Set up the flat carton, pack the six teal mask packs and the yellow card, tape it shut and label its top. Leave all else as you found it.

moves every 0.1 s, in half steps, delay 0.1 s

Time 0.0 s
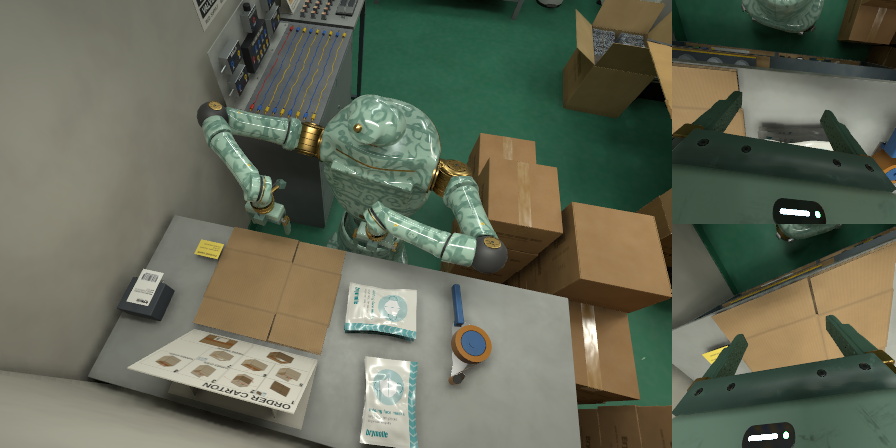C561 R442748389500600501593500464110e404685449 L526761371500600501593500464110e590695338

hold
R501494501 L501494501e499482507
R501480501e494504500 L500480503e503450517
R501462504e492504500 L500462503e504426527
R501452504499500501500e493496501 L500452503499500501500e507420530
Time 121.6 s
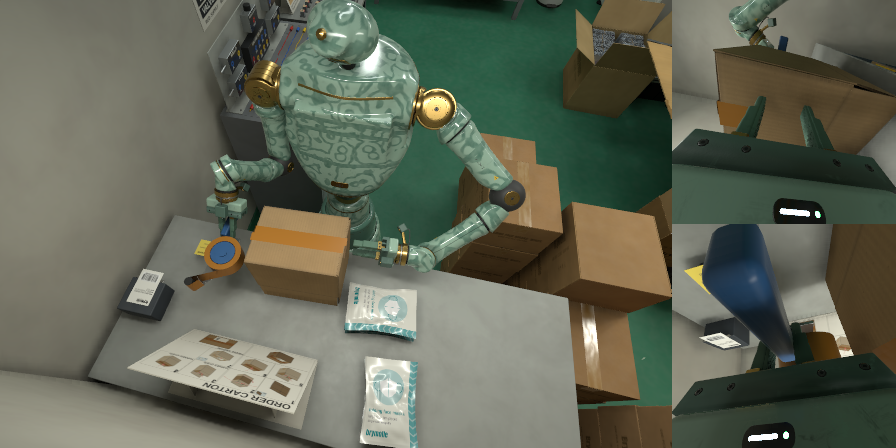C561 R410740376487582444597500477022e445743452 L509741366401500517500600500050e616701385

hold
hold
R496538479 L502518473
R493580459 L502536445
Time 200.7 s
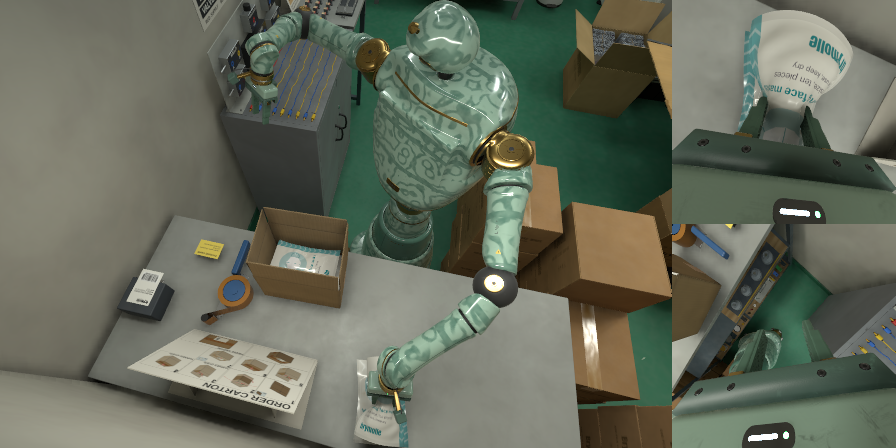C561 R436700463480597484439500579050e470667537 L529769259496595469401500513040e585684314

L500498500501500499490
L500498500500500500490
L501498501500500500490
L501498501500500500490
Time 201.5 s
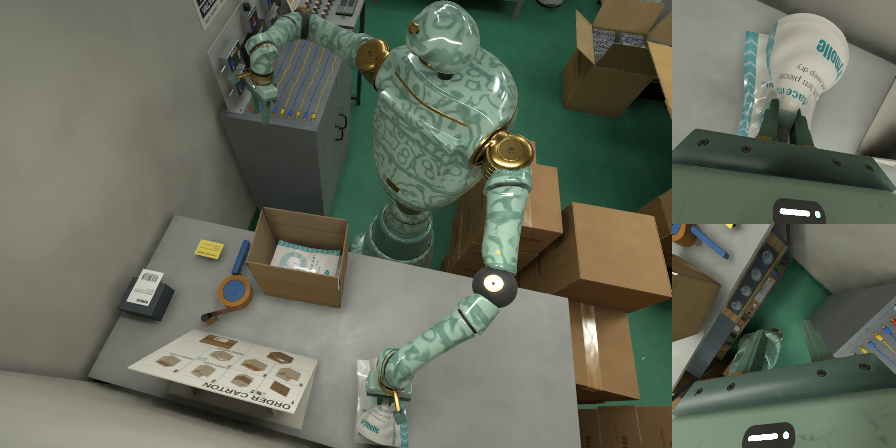C561 R436700463480597484439500579050e470667537 L529768259496595470401500513014e584684314

L500498500500500500493
L500498500499500501494
L501500501499500501494
hold
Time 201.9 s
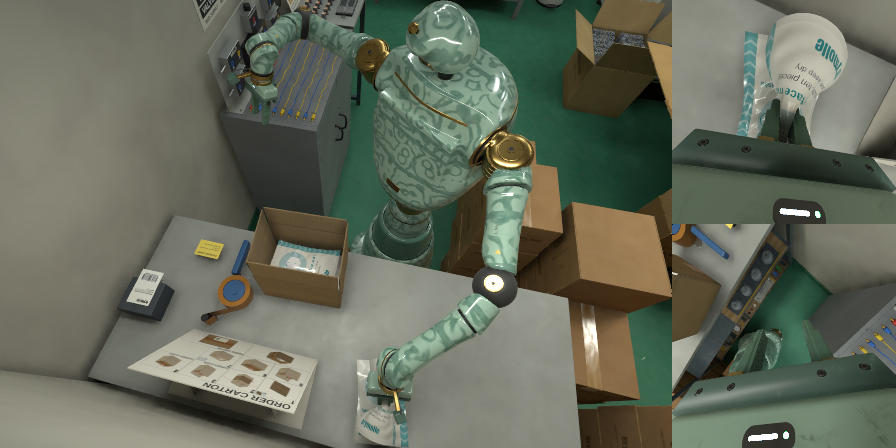C561 R436700463480597484439500579050e470667537 L529768259496595469401500513012e585684314

hold
hold
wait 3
L480458508501486504500
L457418517503472509500
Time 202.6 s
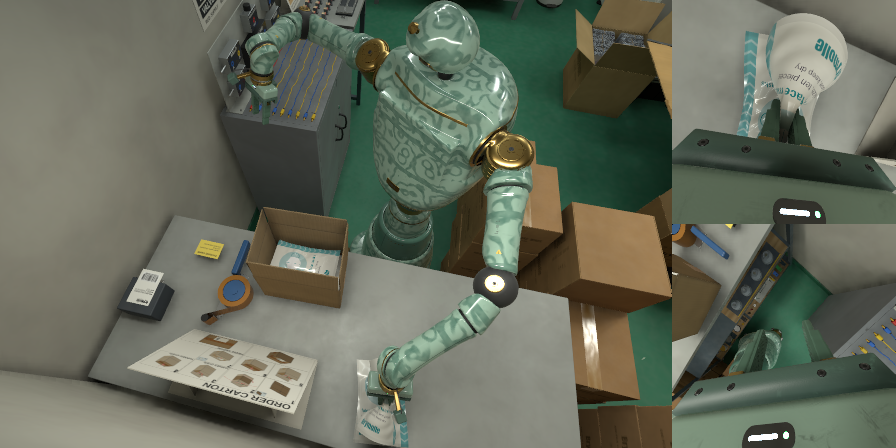C561 R436700463480597484439500579050e470667537 L529769259496595469401500513012e585684314

L447396524503466511500
L450398529503468509500
L453400532503470509500
L453402538504470507500
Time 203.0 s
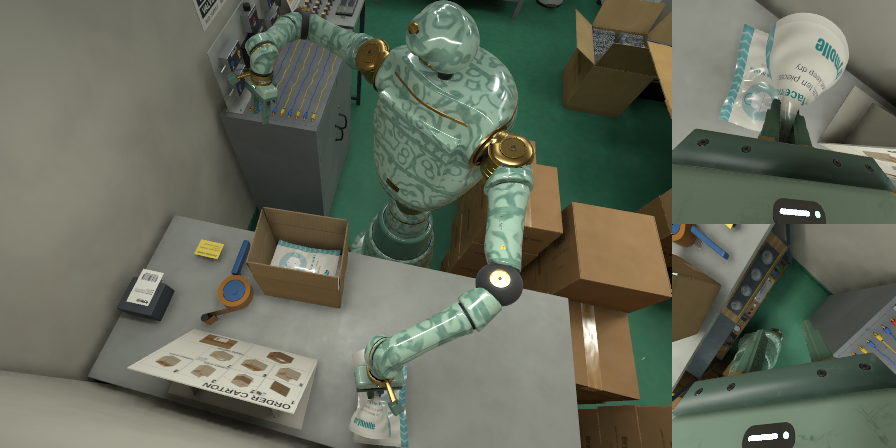C561 R436700463480597484439500579050e470667537 L520750264496595469401493491012e583675312

L454404545506470506500
L454406551508470503500
L456410558508470503500
L456414560508472503500
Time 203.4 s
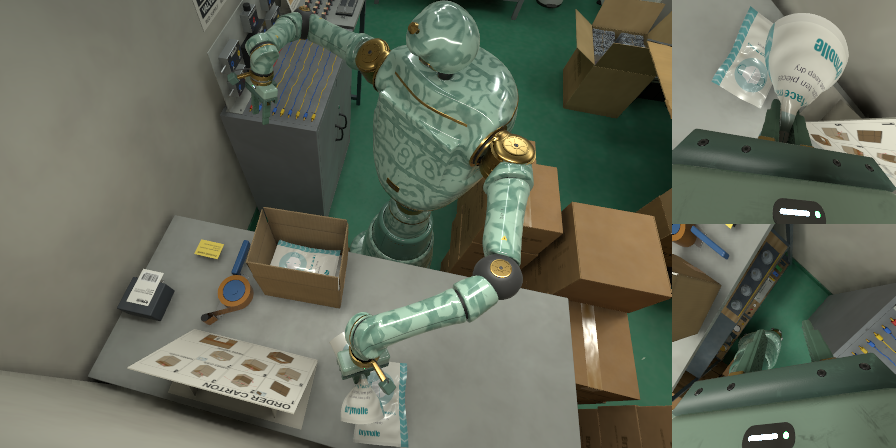C561 R436700463480597484439500579050e470667537 L510730272498596471406489469012e578665313

L457418568508472500500
L457420573508472500500
L457426579507470501500
L457430582507470501500
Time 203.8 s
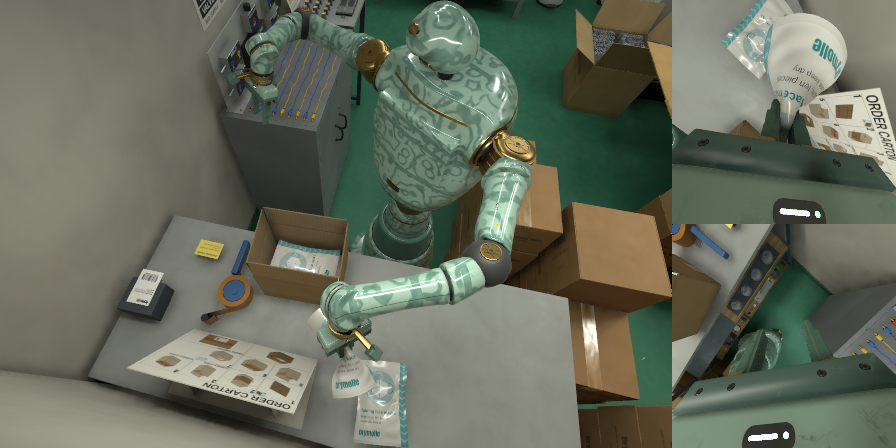C561 R436700463480597484439500579050e470667537 L500713286502597477414490450012e569656317

L458438586507470499500
L460444590507472499500
L460452596506472500500
L461458600506470500500
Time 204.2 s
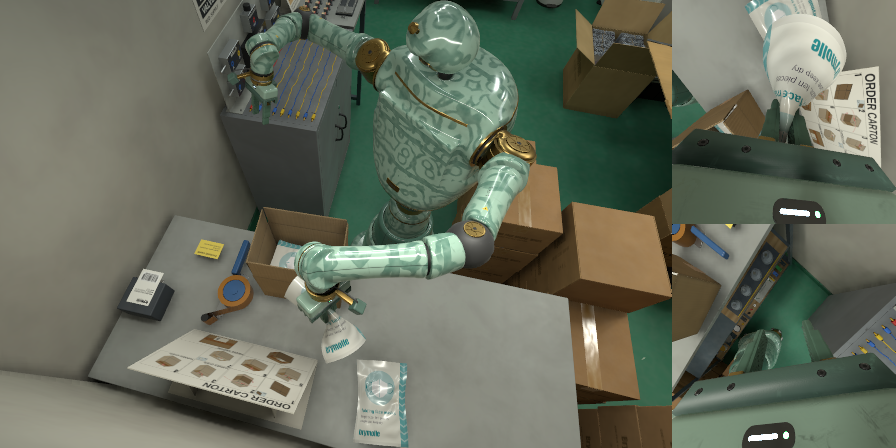C561 R436700463480597484439500579050e470667537 L491700303506598482427492432012e559648324

L462468604507468499500
L464478606507468499500
L462490607504468499500
L462502607504468499500
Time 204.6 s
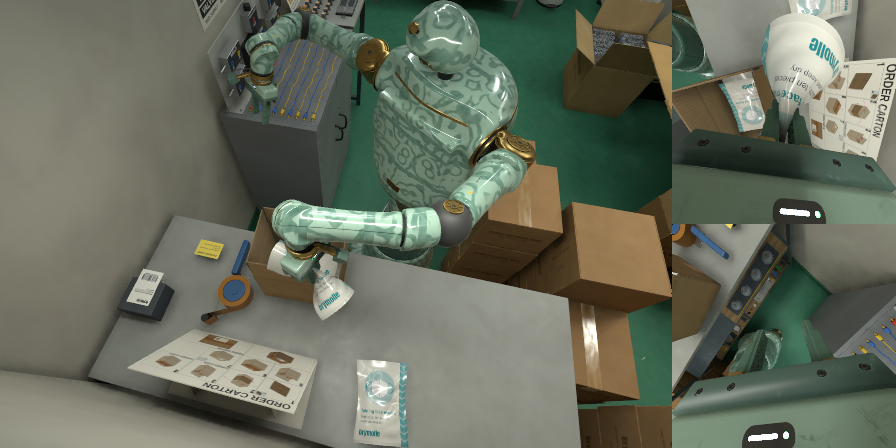C561 R436700463480597484439500579050e470667537 L482693325510599487445495417012e549644333

L465520607506466497500
L468534602506466497500
L470554592504466496500
L472570578504466496500
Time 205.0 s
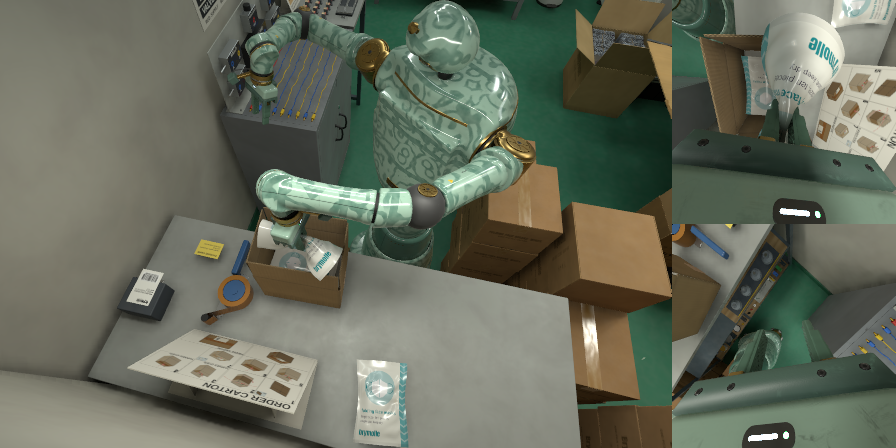C561 R436700463480597484439500579050e470667537 L474697349515599493470498405012e536649347

L481588547503478497500
L493600515
L500606500
L500606497
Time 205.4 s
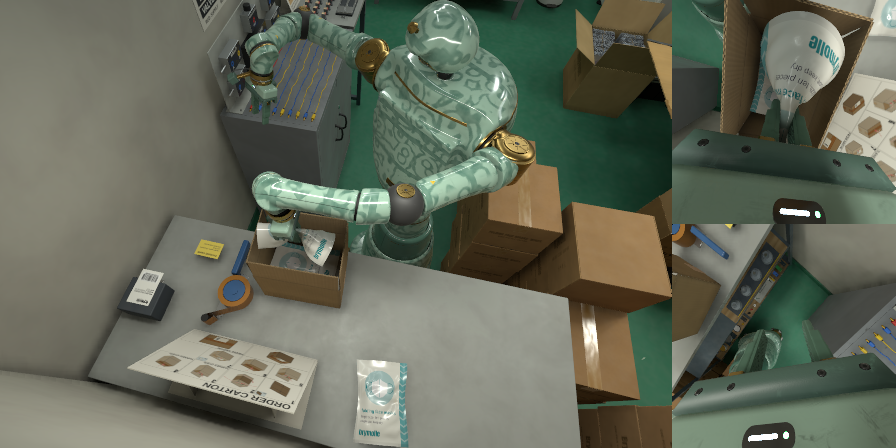C561 R435700463480597484439500579050e470667537 L471714358518598497482500402012e533659351

L499606499
L500606500
L500606500
L500602500
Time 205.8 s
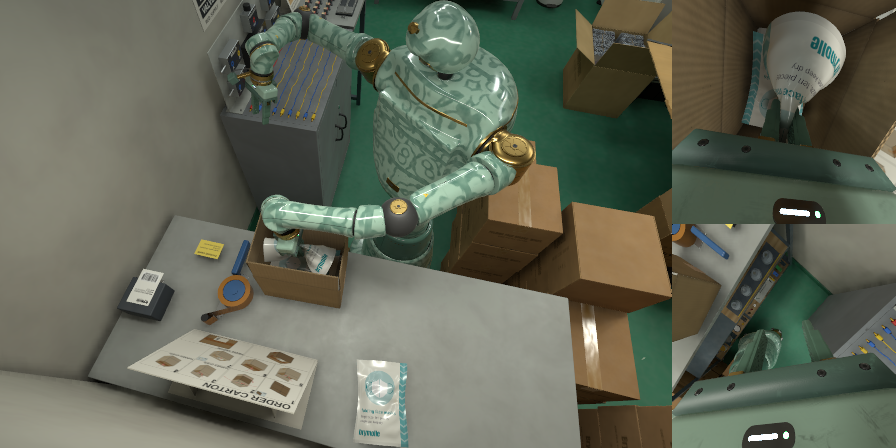C561 R436700463480597484439500579050e470667537 L471736358518598497482500402012e532672352

L500584500500500503500
L499560499
L499538499
L501524499500500500540
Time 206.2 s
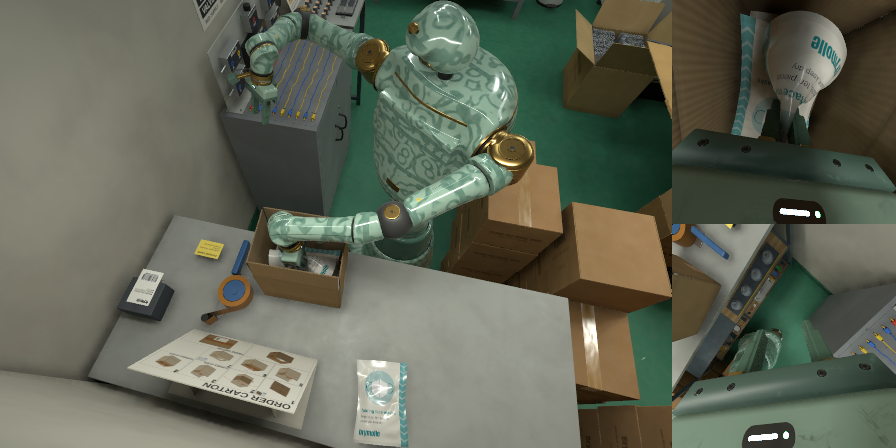C561 R436700463480597484439500579050e470667537 L471756358517598497482500402012e532684358

L503510500500500500540
L500502500500500500527
hold
hold
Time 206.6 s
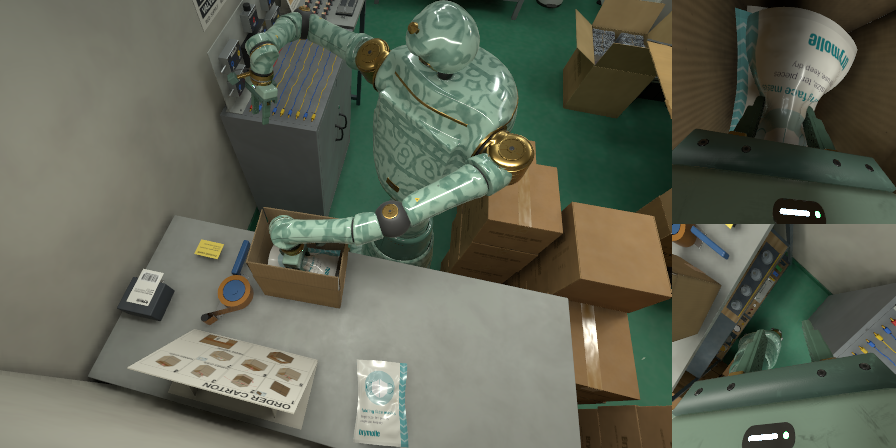C561 R436700463480597484439500579050e470667537 L471758358517598497482500402055e531685359

hold
hold
hold
hold
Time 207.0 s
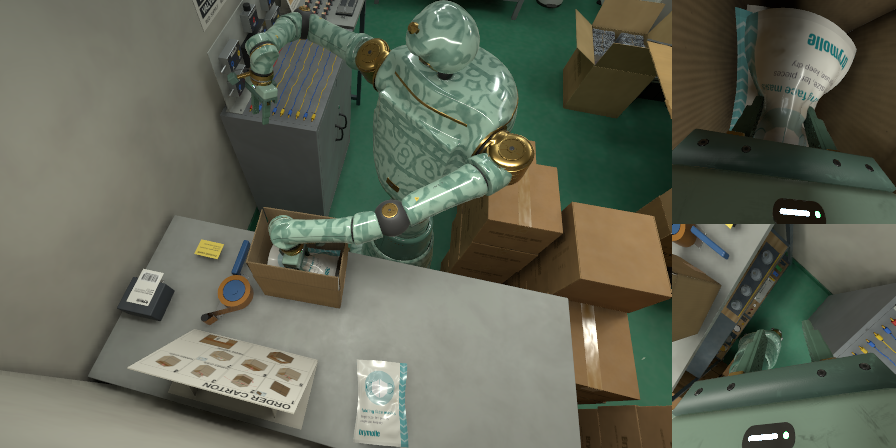C561 R436700463480597484439500579050e470667537 L471758358517598497482500402055e531685359

hold
hold
L501494501500500500540
L501486501500500500540
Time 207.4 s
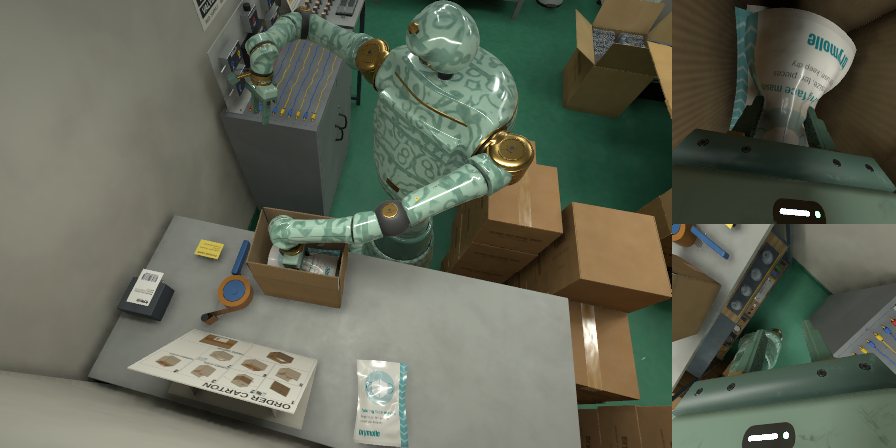C561 R436700463480597484439500579050e470667537 L471758358517598497482500402055e531685359

L501466499499500501540
L503448500500500500516
L503428500
L501414501
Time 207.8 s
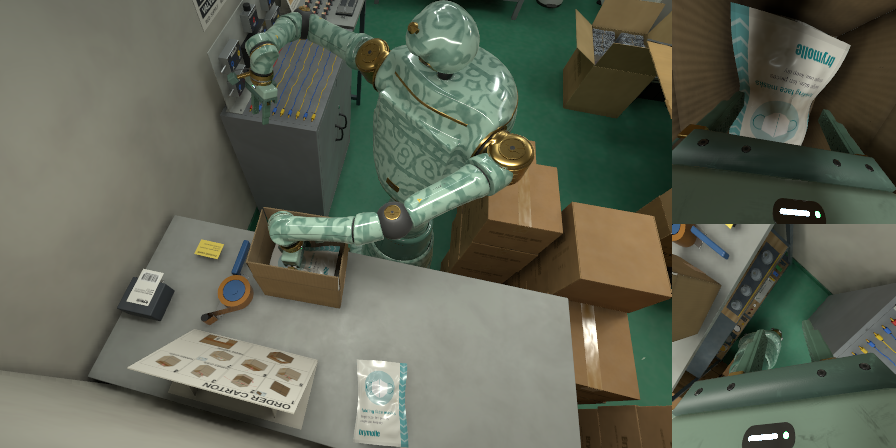C561 R436700463480597484439500579050e470667537 L471750358517599497482500402104e532679354

L501406501
L503406503
L503406500
L503406500
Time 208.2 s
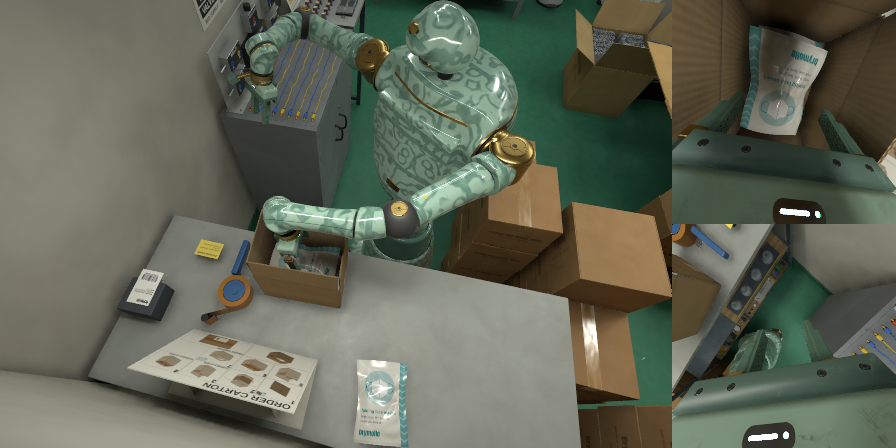C561 R436700463480597484439500579050e470667537 L471733358517599497482500402104e533670350

L503408500
L506412494500504500500
L526432463501522499500
L550458428506540497500
